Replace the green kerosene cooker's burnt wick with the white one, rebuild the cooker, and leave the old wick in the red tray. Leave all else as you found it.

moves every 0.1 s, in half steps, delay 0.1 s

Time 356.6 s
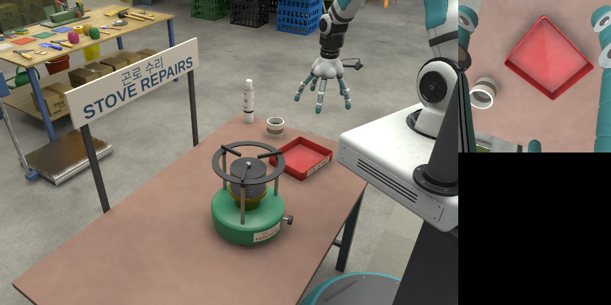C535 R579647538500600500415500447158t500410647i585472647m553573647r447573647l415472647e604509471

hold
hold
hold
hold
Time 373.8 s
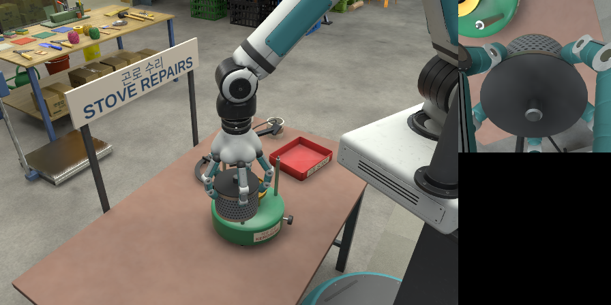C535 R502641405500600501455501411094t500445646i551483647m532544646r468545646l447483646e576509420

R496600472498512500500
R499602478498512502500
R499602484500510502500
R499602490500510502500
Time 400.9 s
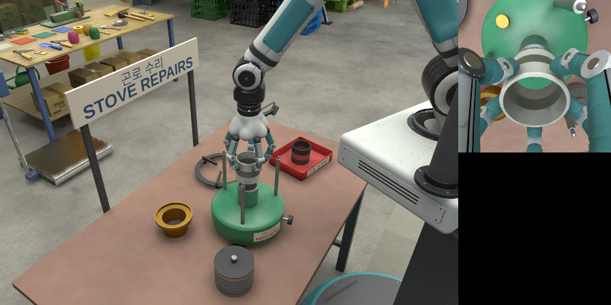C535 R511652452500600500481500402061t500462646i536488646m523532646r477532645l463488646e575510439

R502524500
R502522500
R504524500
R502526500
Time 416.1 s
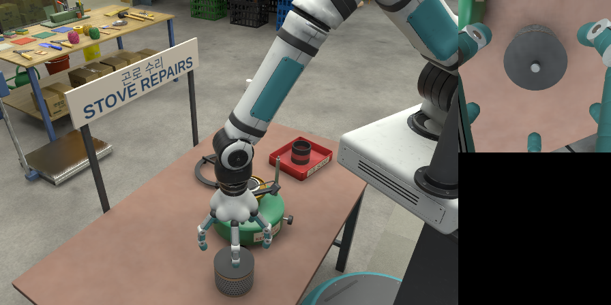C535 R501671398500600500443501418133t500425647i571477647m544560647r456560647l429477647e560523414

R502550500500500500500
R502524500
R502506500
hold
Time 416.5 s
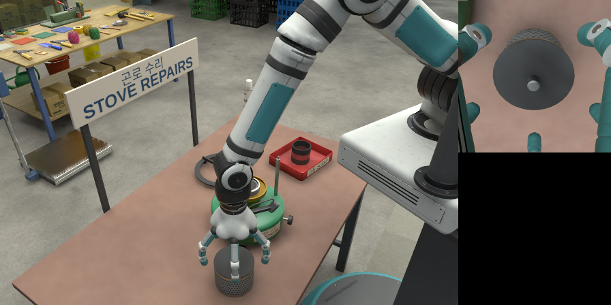C535 R501681398500600500443500418133t500425647i571477647m544560647r456560647l429477647e553531411

hold
R502510502t500504500i499501500m499499500r501499500
R502522502t500507500i496502500m497496500r503496500l504502500
R502536500t500510500i492503500m495493500r505493500l507503500
R502542500t500510500i490503500m494491500r506492500l510503500
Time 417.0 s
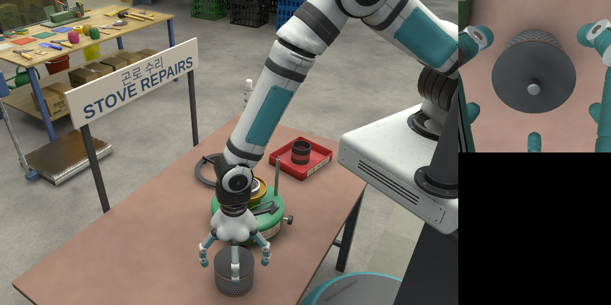C535 R501683398500600500443500418128t500429647i570477647m543559647r457559647l430477647e552532411

R502538500i489503500m493491500r507491500l510503500
R500526500t500504500i489503500m493491500r507491500l510503500
R502512502t500503500i489503500m493491500r507491500l511504500
Rt500505500i491503500m497496500r503496500l510503500
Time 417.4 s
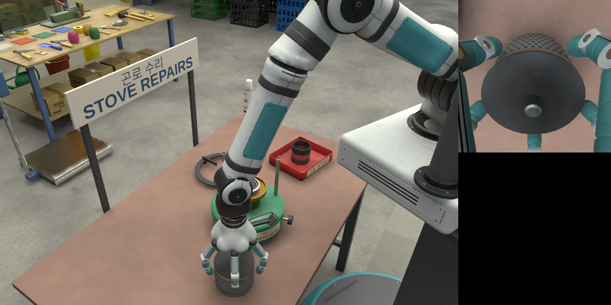C535 R501691398500600500443500418102t500439647i556482647m534547647r466547647l443481647e547539410

Rt500507500i495502500m497496500r499500500l500500499
Rt500504500i501500500m500501500r500501500
R502498500t500502500i496502500m497496500r503496500l505502500
Rt500507499i487504498m492488498r510487498l515505498
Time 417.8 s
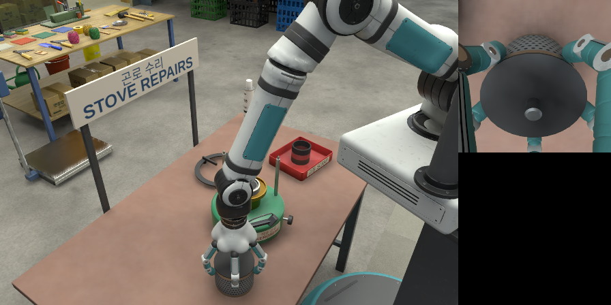C535 R501692398500600500443500418095t500444647i552483647m532544647r468545647l447482647e547538410

Rt500514498i478507496m487481496r514480496l523508496
Rt500516497i476508494m486480494r515480494l524508495
R502496500m486481495r514480495
R502482500
R502460500
R500432502
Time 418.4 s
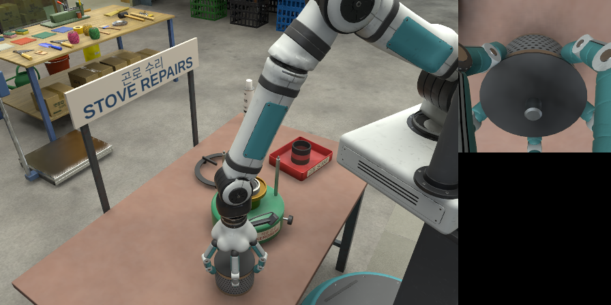C535 R501688398500600500443500418093t500444646i551483647m532543646r468544647l447482646e549536410

R500408504500498500500
R502396506500494500500
R502394508500492500500
R505394514500492500500
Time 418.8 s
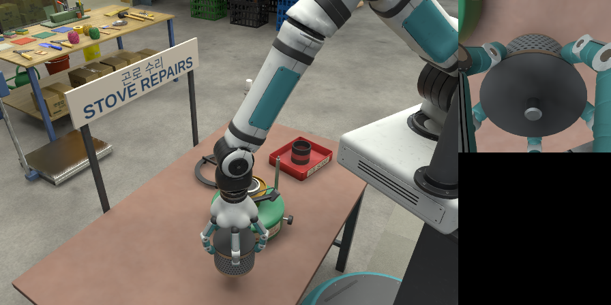C535 R501667399500600500446500416093t500444646i551483647m532543646r468544647l447482646e560522414

R505392518500490500500
R505394524500488500500
R506396528500488500500
R508400536500488500500
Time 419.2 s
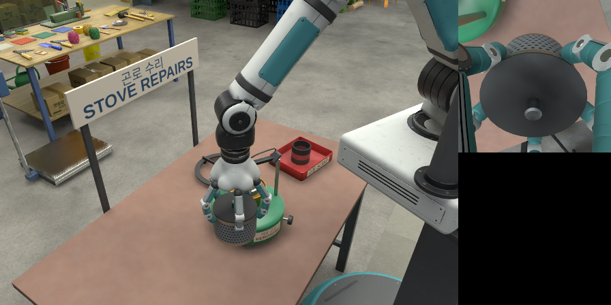C535 R502645404499600500453500412093t500444646i551483647m532543646r468544647l447482646e574510419

R511404545500486500500
R511410555500486498500
R514418565500486498500
R517436579502486500500
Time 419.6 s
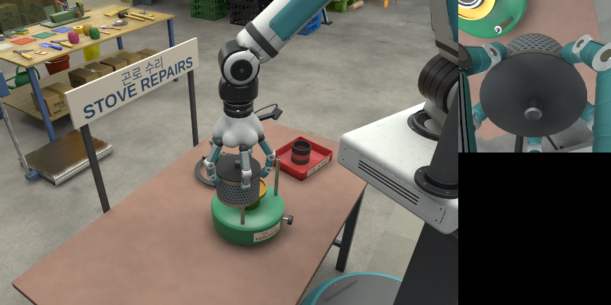C535 R504627414500600499461499408093t500444646i551483647m532543646r468544647l447482646e585505424

R519456591502486500500
R520484595500488500500
R520510595500488500500
R519540587502488500500
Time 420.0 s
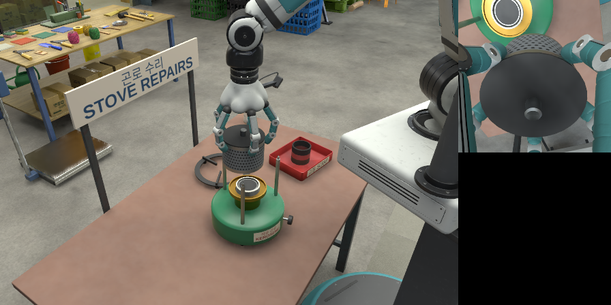C535 R508621434500600499471499404093t500444646i551483647m532543646r468544647l447482646e593501430

R516562575502490500500
R513580559502490500500
R511590545500492500500
R508592528500494500500
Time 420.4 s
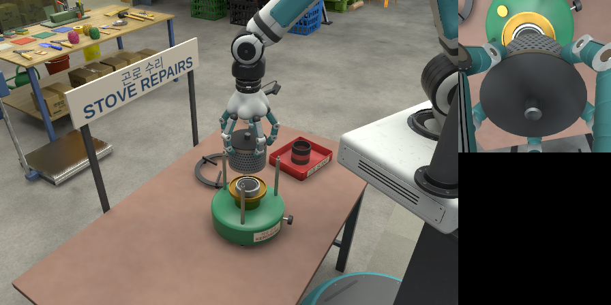C535 R511636449500600500479500402093t500444646i551483647m532543646r468544647l447482646e587504435

R507588516
R504570506
R504546500502500502500
R502520498
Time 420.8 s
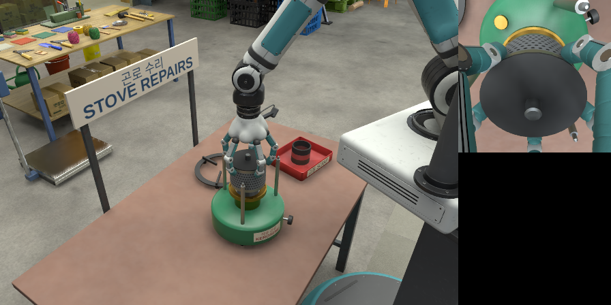C535 R511654452500600500481500402093t500444646i551483647m532543646r468544647l447482646e574511439

hold
hold
hold
R504500500
R504506500
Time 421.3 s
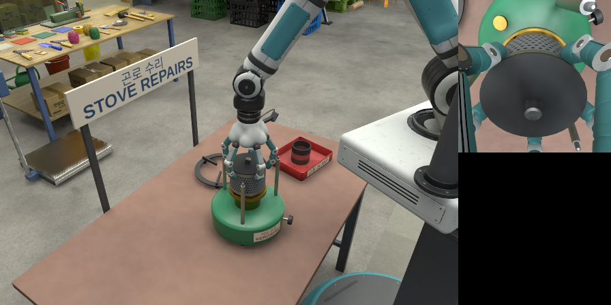C535 R511656452500600500481500402093t500444646i551483647m532543646r468544647l447482646e572512439

R504510500
R502510500
R502510500
R502508498m485482495l523509496
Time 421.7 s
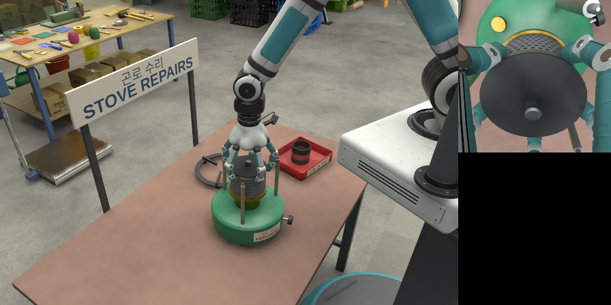C535 R511658452500600500481500402093t500444646i551483647m532543646r468544647l447482646e570513440

hold
R504502500
hold
hold
Rt500511499i483506497m489486497r511485497l518507498
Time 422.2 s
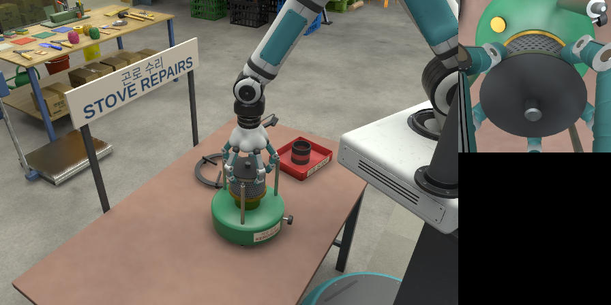C535 R511659452500600500481500402097t500443647i553483647m532545647r467546647l445482647e570514440

R504500500t500504500i494502500m496495500r504495500l506502500
Rt500499500i501500500m500501500r500500501l499500500
Rr500501500
R502500500t500499500m500501500
Ri501500500r500500499l499500500
R502498498t500497500i502499500m502502500r499502500l498499500
R504492498t500494500i508497500m505506500r496505500l494498500
R504480500t500491500i510497500m507509500r494508500l491497500
R502464500t500490500i511497500m507509500r494509500l490497500
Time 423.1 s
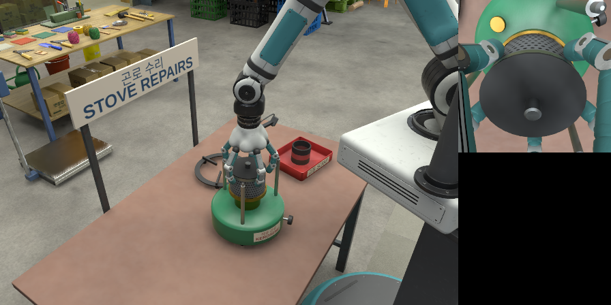C535 R511659452500600500481500402103t500440647i556482647m534548647r465548647l443481647e570513440

R502440500t500489500i510497500m507509500r494509500l490497500
R502424502t500489500i510497500m507509500r494509500l490497500
R499428514t500489500i511497500m507509500r493509500l489497500
R494440532498500500500t500489500i511496500m507509500r493509500l489496500
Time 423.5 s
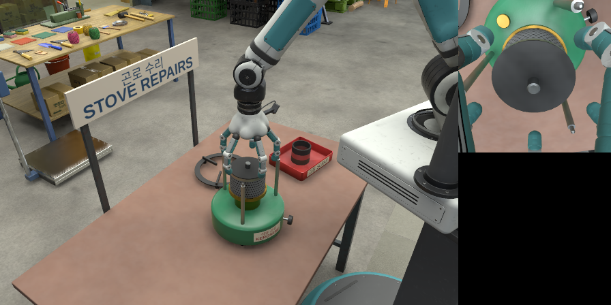C535 R511647452500600500481500402130t500426647i569478647m543559647r457559647l430477647e578508438

R488454561t500492500i511496499m506509499r493509499l489496499
R483466585t500494501i510497500m506508500r494508500l491497500
R482482599t500494500i506498500
R480496603r499502500
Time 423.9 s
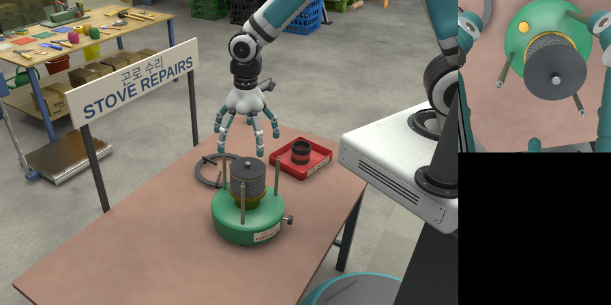C535 R508636467500600499481499402158t500413647i585472647m552572647r447572647l415472646e581508444

R480508603500500500500
R480518601l501500500
R480528597500500502500
R482536595
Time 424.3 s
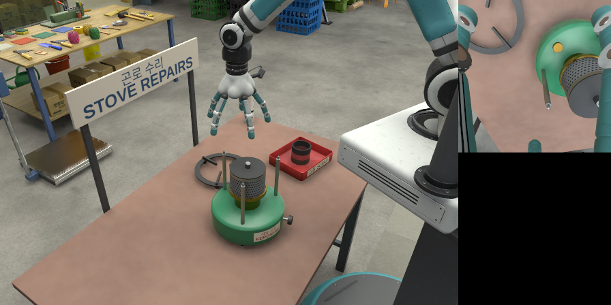C535 R503638487500600498481498402158t500410647i586472647m553573647r447573647l414472647e575513452

R483546591500500502500
R483554585
R485564579500500500500
R486572573
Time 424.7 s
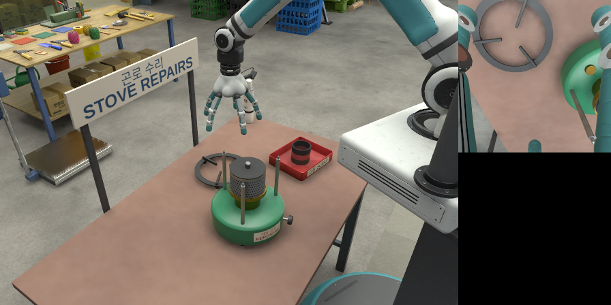C535 R499649507499600497481497402158t500410647i586472647m553573647r447573647l415472647e567524464

R488580565500500502500
R489586555
R492592543
R494596534
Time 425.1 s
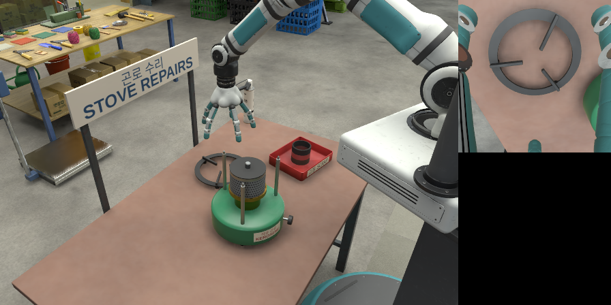C535 R496666522500600496481496402158t500410647i586472647m553573647r447573647l415472647e560540475

R497596524
R499592514
R500572504
R502548500
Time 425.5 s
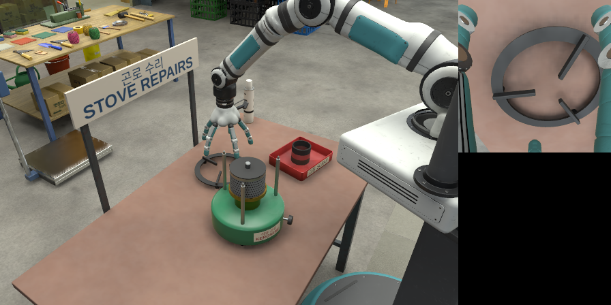C535 R494690528500600496481496402158t500410647i586472647m553573647r447573647l415472647e554560482

R502520500
hold
hold
hold
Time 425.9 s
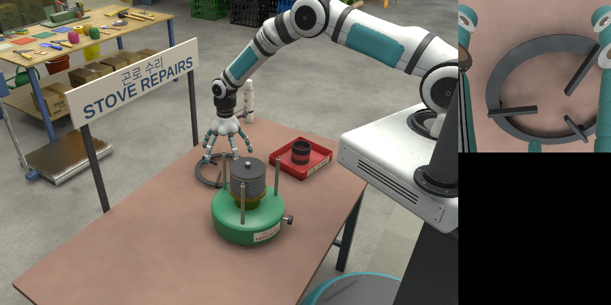C535 R494695528499600497481497402158t500410647i586472647m553573647r447573647l415472647e553562483

hold
Ri504499498l495499498
Ri513496493l486496493
Ri517494491
Ri520493487l480493486
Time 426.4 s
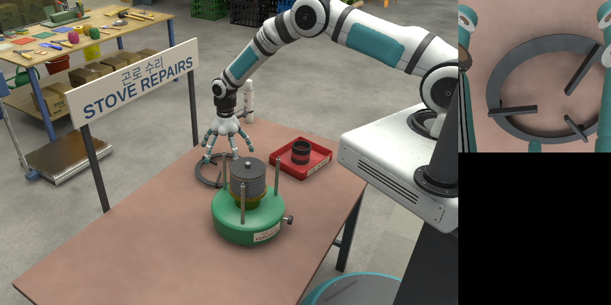C535 R494694528499600497481497402158t500410647i593470643m553573647r447573647l406470643e553562483

Ri516495488l483494487
hold
Ri504499496
Ri502499498
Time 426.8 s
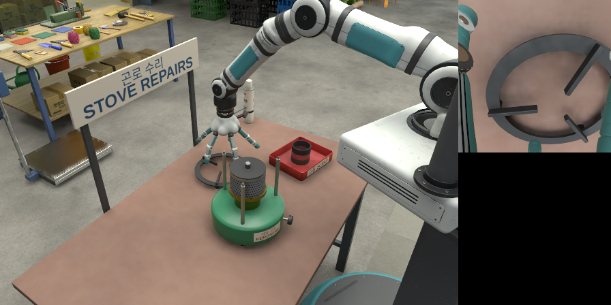C535 R494694528499600497481497402158t500410647i611464631m553573647r447573647l388463630e553562483

R502502500t500502500m499498500r501499500
R500514502t500505500m497495500r503496500
R500526504t500508500m495493500r505493500
R502532502498498500500t500510500m494492499r506492500
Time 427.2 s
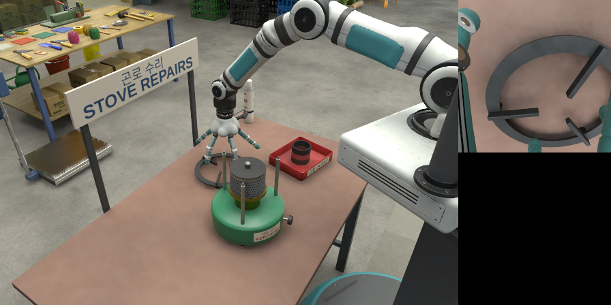C535 R494698529499600497481497402153t500415647i613463629m550568647r451568647l387463629e553565483

R502530500t500510499m494492499r506492499
R504516500500500500500t500508499m494492499r506492499
R502502500t500506500m497497500r502497500
R502498500t500505500m497497500r502496500
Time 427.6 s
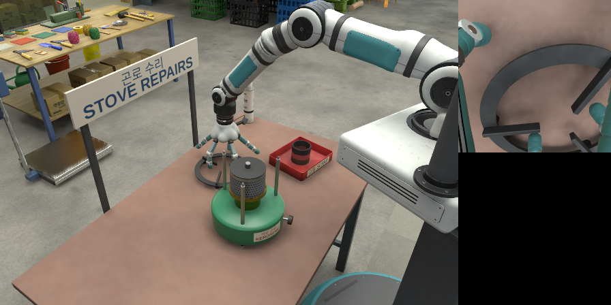C535 R494702529499600496482496402130t500427646i613463629m543559647r458559646l387463629e552569484

Rt500496500r502497500
Rt500502501i498501502m495493500r506492500l503501503
Rt500499500i500501500m499498500r501499500l500501500
Rt500505500l500500499
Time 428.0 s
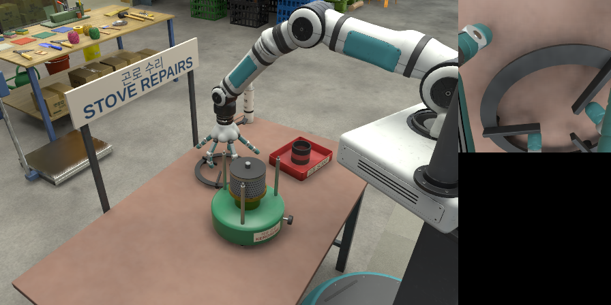C535 R494702529499600496482496402121t500428647i612464630m539554647r461554646l388464630e552569484

Rt500507499i501500499m499499500r500499500
R502502498t500509500i501499499m497495500r503495500
Rt500510500m494492500r506492500
Rt500509500m494491500r507491500
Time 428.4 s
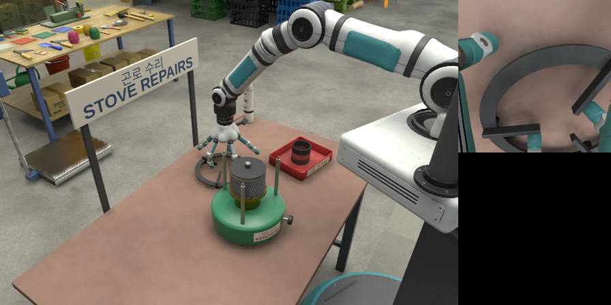C535 R494703528500600496482496402110t500437647i613463629m537551647r463551646l391465633e552570484

R502498500t500507500m493491500r507491500
Rt500505500m500501500r500501500
Rt500505500
Rt500507500m502503500
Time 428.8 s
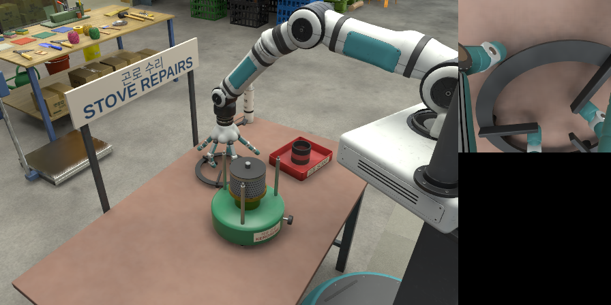C535 R494703528499600496482496402098t500444647i613463629m534547647r466547647l391465633e552570484

Rt500505500
Rt500501500m499498500r501498500l496499496
Rt500507498i498501502m495493499r505492499l497499498
Rt500517496i496502504m489486498r510485498l500501500
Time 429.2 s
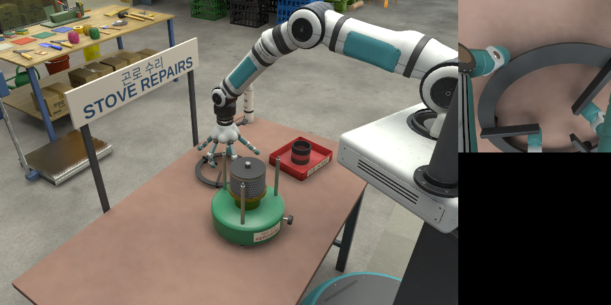C535 R494703529499600496482496402098t500449647i613463629m535548647r465548647l391465633e552570484

Rt500527492i494502505m485479496r515479496l503501503
Rt500527491i494502505m485479495l506502505
Rt500529490i494502505m484477494r517477494l506502505
R502488500i494502505l506502505
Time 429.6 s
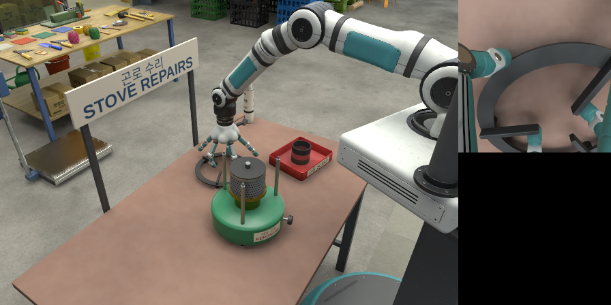C535 R494703529499600496481496402092t500451646i607466635m533546646r466546646l394466636e552570484

R502472500i494502505l506502504
R502446500t500528491i494502504l504501503
R502416498i497501502r516477494
R504394494l502501501
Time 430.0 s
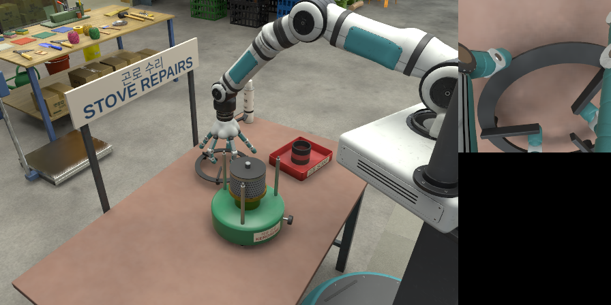C535 R494696529500600497482497402092t500451646i599468640m533546647r467547646l400468640e553565483

R503388490i497501501l501500500
R505388486
R507390482i497501502l503501501
R511392475i495502503l505502503
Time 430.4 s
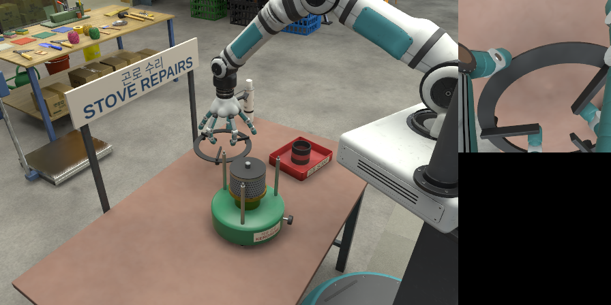C535 R495670526499600498482498402092t500451646i596469642m533546647r467546646l403468641e559544477

R512396469l506502503
R514398461i497501501l505502503
R517402453
R521410443i498500501r515476494l503501501
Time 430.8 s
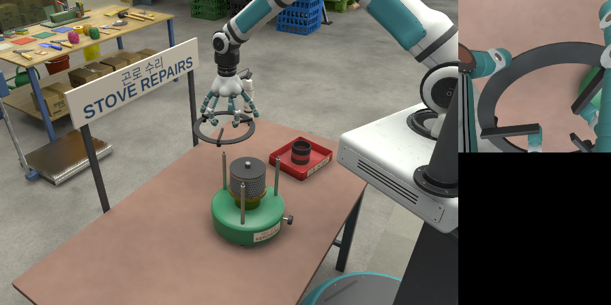C535 R497651519499600498482498402092t500451646i592471644m533546647r467547646l408470644e564532471

R524420432
R526432422
R529444414
R531460408
